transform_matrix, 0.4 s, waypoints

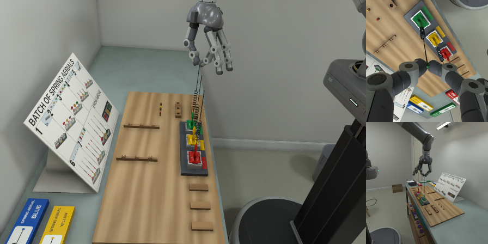R 548 -172 320, 3 17 -99, -72 68 10, 0, tips 0 -12 175, 30 97 175, 0 11 177, -30 96 176. Base. Camera 709 673 708, -12 -79 -60, -99 9 8
matrix: -0.691 -0.722 0.027 0.548 -0.709 0.685 0.167 -0.172 -0.139 0.096 -0.986 0.320; gripper: 0.000; thumb: 0.000 -0.012 0.175; index: 0.030 0.097 0.175; middle: 0.000 0.011 0.177; ring: -0.030 0.096 0.176
base: 0.000 0.000 0.000

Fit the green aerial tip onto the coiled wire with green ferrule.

matrix: -0.691 -0.722 0.026 0.548 -0.709 0.685 0.168 -0.173 -0.139 0.097 -0.985 0.319; gripper: 0.004; thumb: 0.000 -0.015 0.175; index: 0.030 0.099 0.175; middle: 0.000 0.014 0.178; ring: -0.030 0.098 0.175
